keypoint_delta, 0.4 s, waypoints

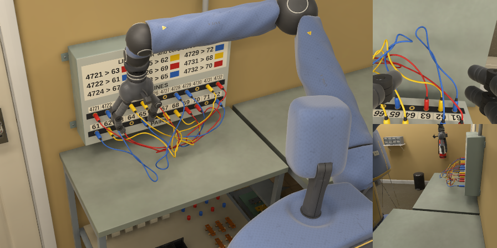R -133 1022 1377, -5 99 9, -89 0 -46, 84, tips 0 -54 177, 15 52 178, -15 52 178. Base. Camera 1312, 2 60 80, 100 -3 0

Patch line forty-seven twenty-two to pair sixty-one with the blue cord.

R587454428512500493491501514t500497500i500503500m500503500 B500500500
